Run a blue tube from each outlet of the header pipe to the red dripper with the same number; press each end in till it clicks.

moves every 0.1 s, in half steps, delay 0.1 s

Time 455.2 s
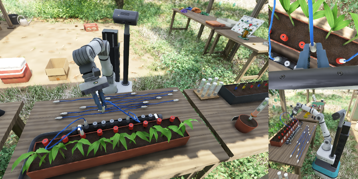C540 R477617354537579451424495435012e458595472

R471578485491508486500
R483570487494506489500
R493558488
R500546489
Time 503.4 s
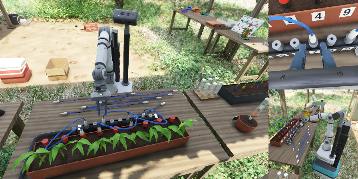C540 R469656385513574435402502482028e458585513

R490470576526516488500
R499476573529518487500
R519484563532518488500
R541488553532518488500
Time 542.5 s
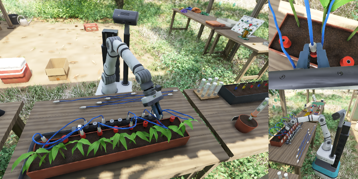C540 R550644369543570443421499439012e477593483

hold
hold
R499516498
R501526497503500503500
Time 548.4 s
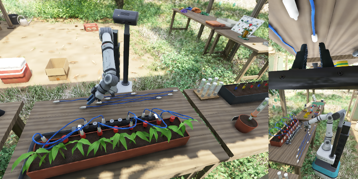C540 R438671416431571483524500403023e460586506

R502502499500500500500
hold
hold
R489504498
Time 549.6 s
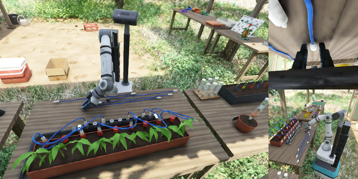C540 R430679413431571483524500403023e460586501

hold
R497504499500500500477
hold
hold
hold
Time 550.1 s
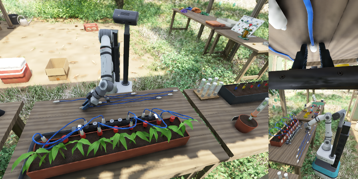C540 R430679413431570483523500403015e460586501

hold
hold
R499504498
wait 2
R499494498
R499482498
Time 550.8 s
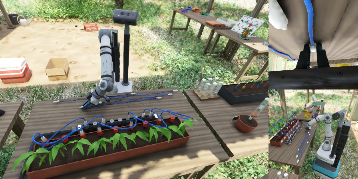C540 R430679413431570483524500403012e460586501

R501466497499502498500
R505458496498504494500
R509460495494510489500
R512464491490514485500
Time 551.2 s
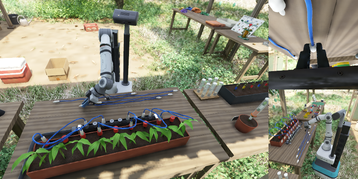C540 R430672412433572483521498402012e459586505

R514476486486518480500
R515484484484520474500
R516488481483522472500
R518490480484522474500
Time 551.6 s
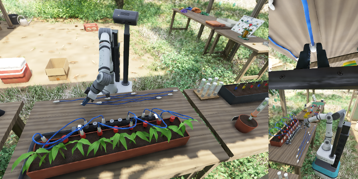C540 R433667409443581484506485401012e459586506

R518490480484522474500
R519490482481522473500
R519490482481520473500
R518488480484520474500
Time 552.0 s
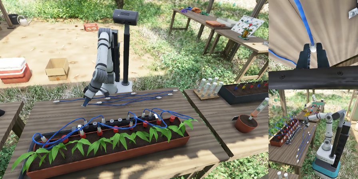C540 R437665405457589481485473405012e458586506

R518488480484522474500
R518488480483522472500
R518488480483522472500
R520488478483522472500
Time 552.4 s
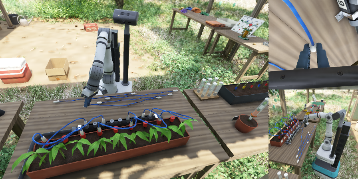C540 R441662401470593477467467412012e458586506

R520488480484522474500
R518486480482522475500
R518486479482522475500
R518486479483520472500
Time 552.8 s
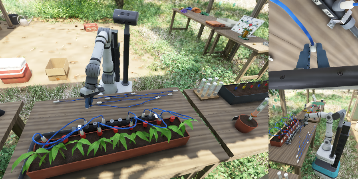C540 R445660397484594469446465423012e458586507

R518486479483520472500
R518484479481522473500
R518486479482522475500
R518486479484522474500
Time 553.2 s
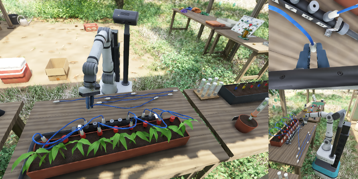C540 R449656391499590457426470440012e457586509

R518484479483522472500
R518484479483520472500
R518484479484520474500
R515484477484522474500
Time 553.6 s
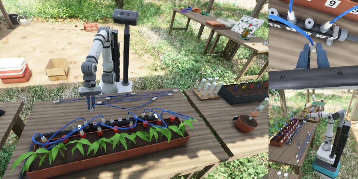C540 R453653387507584447413479455012e457585510

R515484477482522475500
R514488475483520477500
R515500471486516480500
R515510465490512485500
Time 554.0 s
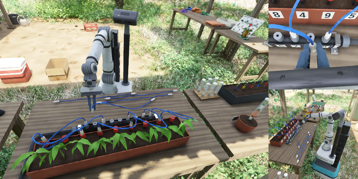C540 R456650381513574434404493473012e457585510

R512518464494508489500
R510522464
R507522472
R506516483
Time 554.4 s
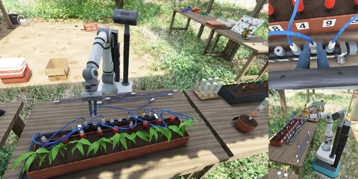C540 R459655373514571431403498478012e457586503

R502506493
hold
hold
hold
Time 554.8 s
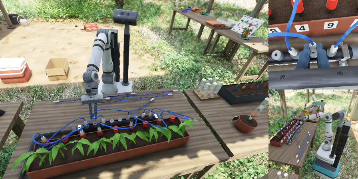C540 R459656372514571431403498478012e457586502

hold
hold
hold
hold
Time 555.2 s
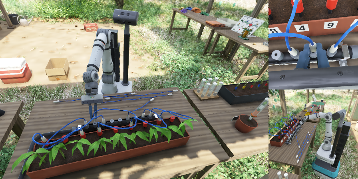C540 R459656372514571431403498478012e457586502

hold
hold
hold
hold
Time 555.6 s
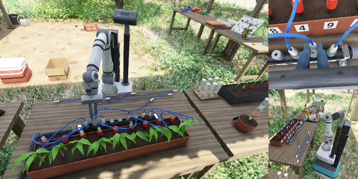C540 R459656372514571431403498478012e457586502

hold
R502504499
R502510499
R502516499
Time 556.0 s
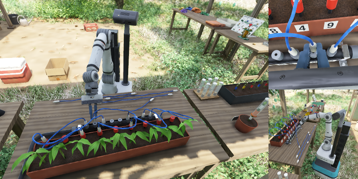C540 R459656372514571431403498478012e457586502

R502516499
R502514499
R500512500
R500508500
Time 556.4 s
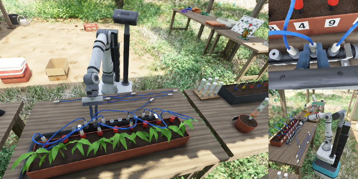C540 R460660372514571431403498478012e457586500

R500506500
R500506500
hold
hold
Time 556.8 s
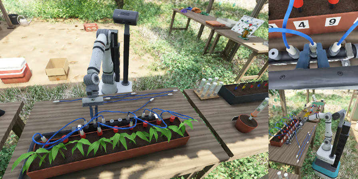C540 R460661372514570430403498478012e457586500

hold
hold
hold
R499514498504500499500
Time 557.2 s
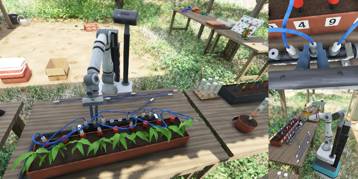C540 R460661372514570430403498478012e457587500

R499526498504500500500
R500536496504500500500
R502546495507500502500
R502546493
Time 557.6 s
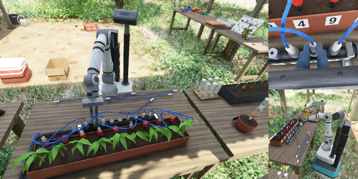C540 R460662372514570430402498478012e457587499

R502540495
R502540495509500501500
hold
R503530497509500501500
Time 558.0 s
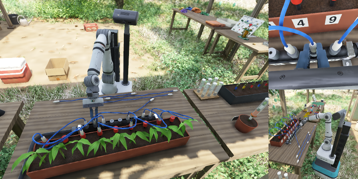C540 R460663372514570430402498478012e457587499

R501518497506500500500
R502508499504498499500
R503498501502498499500
R501496502500500500500
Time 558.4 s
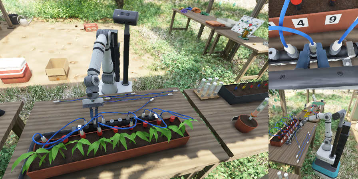C540 R460663372514570430402498478012e457587500

hold
hold
R501496502500500500516
hold
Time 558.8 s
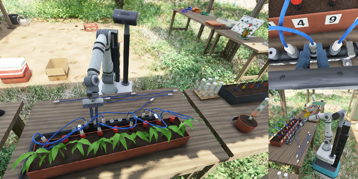C540 R460663372514570430402498478012e457587500

hold
hold
hold
hold
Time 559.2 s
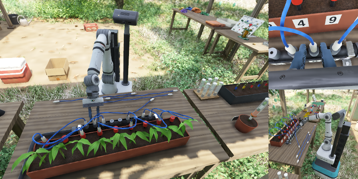C540 R460662372514570430402498478028e457587500

R498492507
R498484518502500499500
R494474534506502498500
R488470549509506497500
R484466568518510496500
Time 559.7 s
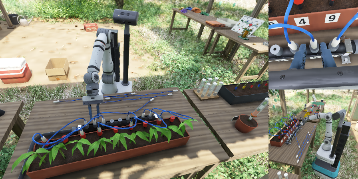C540 R459659376514572432402499479028e457586504

R484466578523512494500
R490472578529514491500
R504478575533518490500
R526484565534518489500
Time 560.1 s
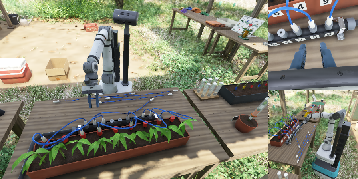C540 R456652392513581442401507488028e458585516

R547488553534518489500
R568494541534518489500
R583496535534516489500
R589498533534516488500
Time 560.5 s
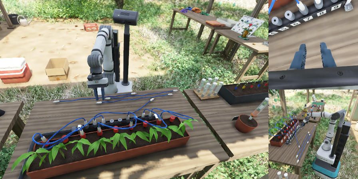C540 R466649404513592462401515504028e458585519

R589498533534518488500
R589496533534518489500
R591496533534516489495
R591502533534516488500
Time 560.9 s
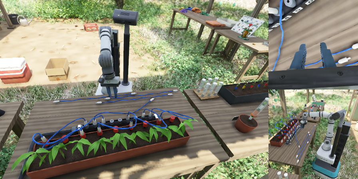C540 R487648412517598487405520524028e459585510

R589508533534516488500
R589514533534518488500
R588520531534518488500
R588522531534516488500
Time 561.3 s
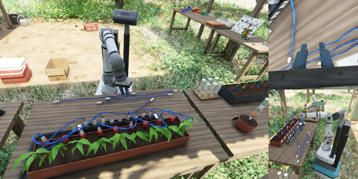C540 R506650419524597508411519541023e463586502

R588524531536516487500
R588526531534518488500
R588526529534518488500
R586524530533518486500
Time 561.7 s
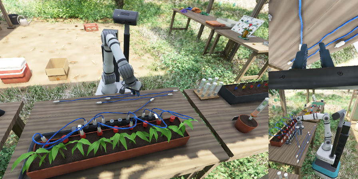C540 R522655425533591526417514555023e467588495

R583526527532516488500
R570534523530516489500
R556542518526514490500
R534544511521512492500
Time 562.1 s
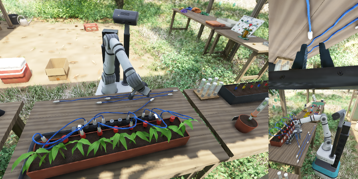C540 R541662431545578543427505568023e473591486

R520544508517510494500
R508536504511506494500
R501524502505502496500
R498512501502502499500
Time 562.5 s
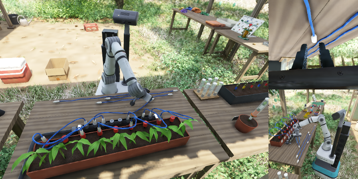C540 R545670433551572548431500572023e475593482

hold
R500500500500500500500
hold
R503500501
R509504507
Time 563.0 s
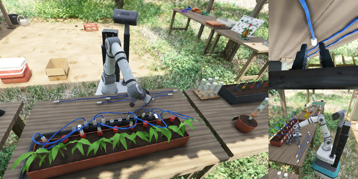C540 R544672433551571548432500573023e475593481

R516510515
R524516525
R527520528
R521522522
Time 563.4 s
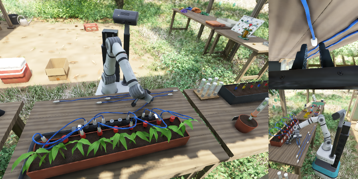C540 R548675437551571548432500573023e477593483

R511522513
R507518506
R503512503
hold
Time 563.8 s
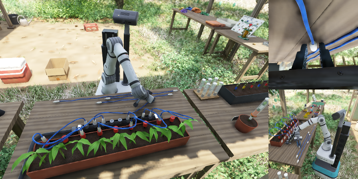C540 R551679440551571548432500573023e478593482

hold
R501504502500500500477
hold
hold
hold
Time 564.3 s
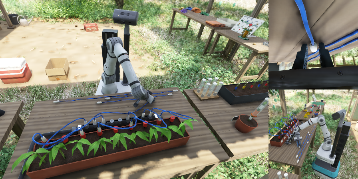C540 R551679440551571549432500573014e478593482

hold
hold
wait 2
R502494499
R501484497
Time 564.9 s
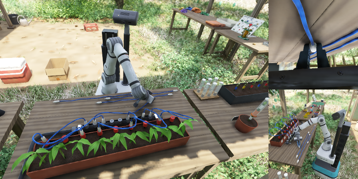C540 R551679440551571549432500573012e478593482

R494466496498500501500
R488452492494500502500
R477438483491498505500
R465430475486494507500
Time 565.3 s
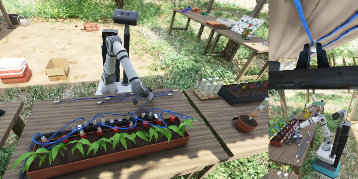C540 R548669438550574546431501573012e475591486

R453426466483492511500
R444424459479492512500
R438424453475492513500
R435424451474492516500
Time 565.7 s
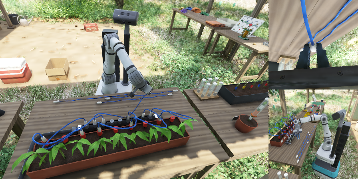C540 R537652429541584536427506568012e471589490

R435424451474492516500
R434424450474492516500
R434424450474490516500
R434424450474490516500
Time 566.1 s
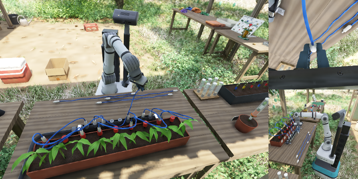C540 R523636418529593521422510561012e469589491

R434424450474492516500
R436426447474492516500
R437432440474490516500
R439436433472490517500
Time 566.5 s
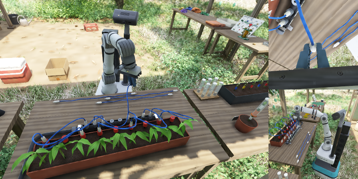C540 R510621408518598506417512554012e468589489

R441444426472492517500
R442452419471492515500
R441462411472490517500
R442466406470490517500
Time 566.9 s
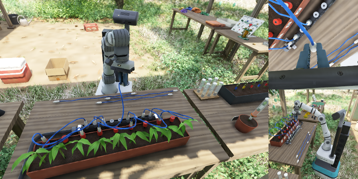C540 R497610391507599486412513546012e469592481

R444472408470490517500
R446476411470490517500
R454484417472490517500
R465492423472492517500
